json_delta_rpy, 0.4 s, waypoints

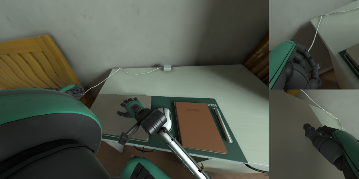R 304 265 765, 8 25 -96, 28 92 27, 25, tips 69 87 86, 31 123 114, 6 131 121, -20 123 115, -44 104 100. L 221 616 794, 31 -23 -92, -87 -45 -18, 0, tips 18 -36 106, 19 -56 108, 6 -45 62, -10 -43 56, -22 -42 51. Base. Head 39 35. Camera 171 56 1197, 47 52 -71, 61 -77 -15

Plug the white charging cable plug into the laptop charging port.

{"right": {"position": {"x": -0.1, "y": 0.1, "z": 0.5}, "grip": 0.25, "thumb": {"thumb_x": 0.1, "thumb_y": 0.0, "thumb_z": -0.1}, "index": {"index_x": 0.0, "index_y": 0.1, "index_z": -0.7}, "middle": {"middle_x": 0.0, "middle_y": -0.5, "middle_z": 0.0}, "ring": {"ring_x": 0.0, "ring_y": 0.2, "ring_z": -0.1}, "little": {"little_x": -0.5, "little_y": 0.0, "little_z": 0.4}}, "left": {"position": {"x": 0.1, "y": 0.3, "z": -0.3}, "rotation": {"roll": 0.0, "pitch": 0.1, "yaw": 0.0}, "thumb": {"thumb_x": 0.9, "thumb_y": -12.1, "thumb_z": -5.3}, "index": {"index_x": 3.9, "index_y": 15.8, "index_z": -12.8}, "ring": {"ring_x": -0.2, "ring_y": -0.4, "ring_z": 0.6}, "little": {"little_x": 0.3, "little_y": 0.0, "little_z": -0.1}}}
